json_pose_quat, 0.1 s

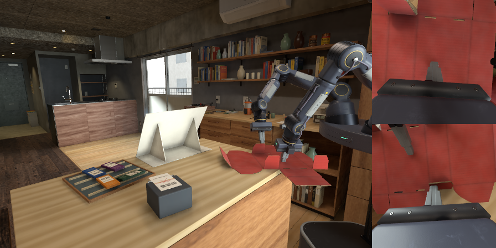R 532 -66 862, 0 40 -92, 100 -2 -1, 0. L 466 67 818, -1 -42 -91, -100 2 0, 0. Base. Camera 905 1087 1206, 5 -98 -19, -100 -4 -2
{"right": {"position": [0.532, -0.066, 0.862], "rotation": [0.144, -0.700, -0.685, -0.141], "gripper": 0.000}, "left": {"position": [0.466, 0.067, 0.818], "rotation": [0.154, 0.684, -0.697, 0.153], "gripper": 0.000}, "base": [0.000, 0.000, 0.000]}

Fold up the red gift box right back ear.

{"right": {"position": [0.534, -0.042, 0.848], "rotation": [0.084, -0.710, -0.695, -0.082]}, "left": {"position": [0.465, 0.067, 0.813], "rotation": [0.154, 0.684, -0.697, 0.151]}}
